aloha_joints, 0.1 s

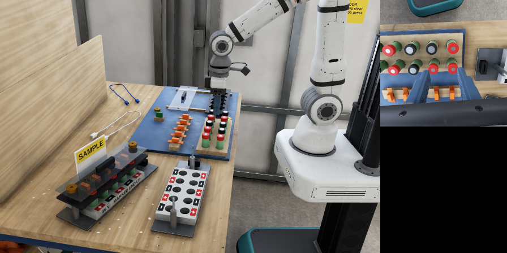R joints 1 0 128 0 52 7, 416 -7 170, 0 1 -100, 15 99 1, 43. Torso joints 441. Camera 550 1066 667, -4 -88 -47, -100 3 2
[0.024, 0.008, 2.225, 0.007, 0.909, 0.121, 0.39, 0.441]

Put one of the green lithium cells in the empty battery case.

[0.067, 0.021, 2.330, 0.000, 0.785, 0.126, 0.38, 0.441]
